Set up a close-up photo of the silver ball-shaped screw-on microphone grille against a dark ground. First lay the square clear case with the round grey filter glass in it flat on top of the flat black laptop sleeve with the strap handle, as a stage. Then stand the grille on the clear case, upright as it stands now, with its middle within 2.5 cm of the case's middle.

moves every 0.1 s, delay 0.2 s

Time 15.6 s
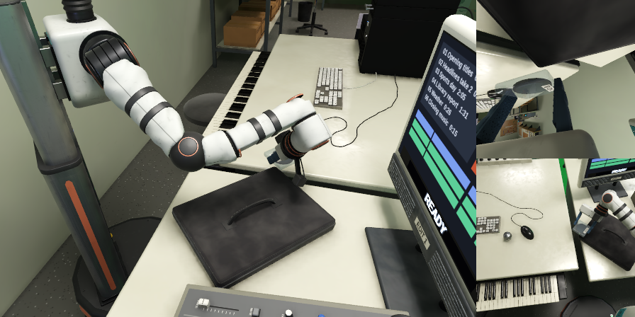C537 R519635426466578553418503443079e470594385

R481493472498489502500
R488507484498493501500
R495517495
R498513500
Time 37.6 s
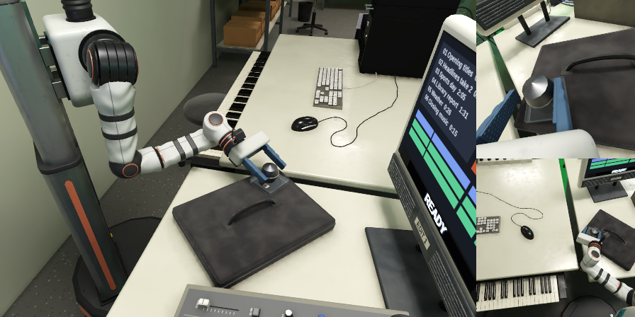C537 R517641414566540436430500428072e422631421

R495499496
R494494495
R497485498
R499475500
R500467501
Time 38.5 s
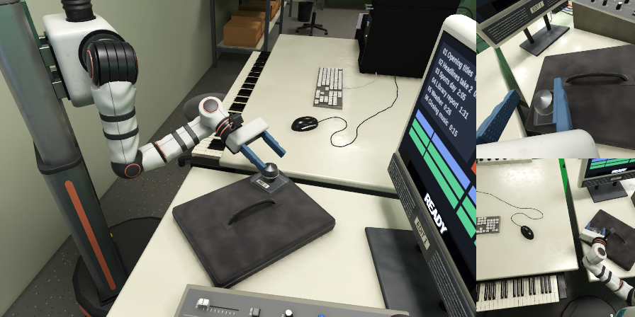C537 R515625412566541437431500428072e426631422

R500485500
R500493500
hold
R499500501
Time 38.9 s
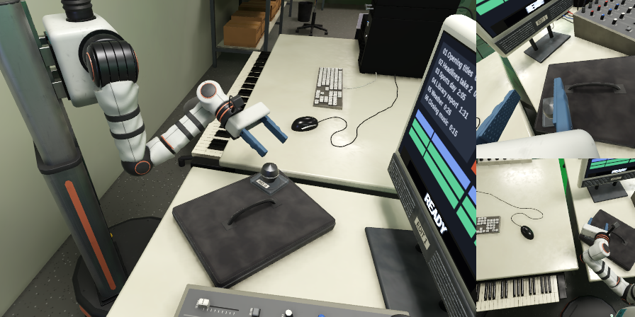C537 R516616412566541437431500428072e430631423

hold
hold
hold
hold
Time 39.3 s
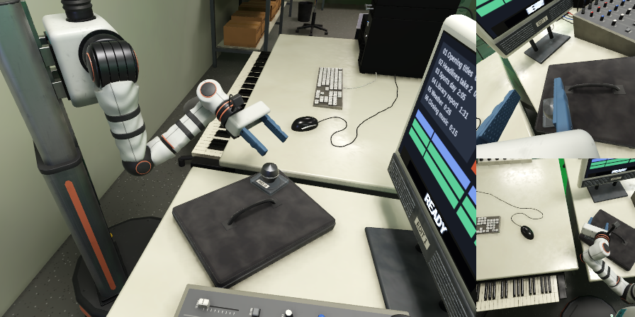C537 R516616412566540436431500428072e430631424

hold
hold
hold
hold
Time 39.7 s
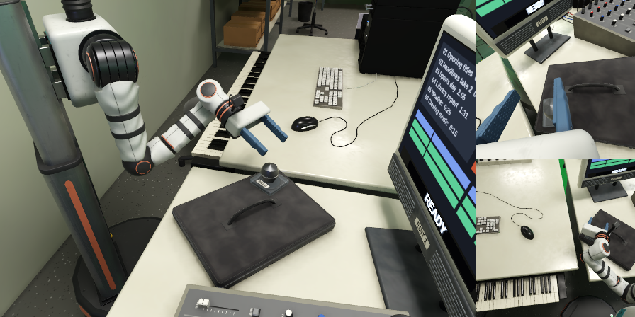C537 R516616412566540436430500428072e430631424

hold
hold
hold
hold
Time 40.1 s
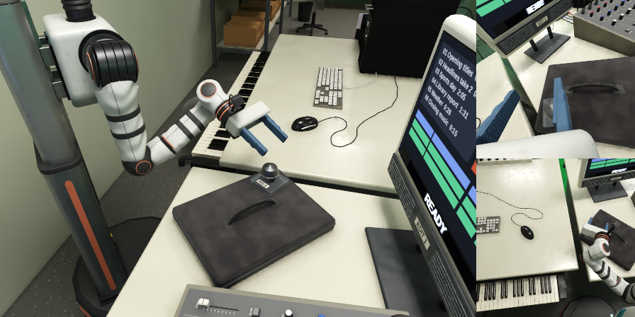C537 R516616412566540436430500428072e430631424

done
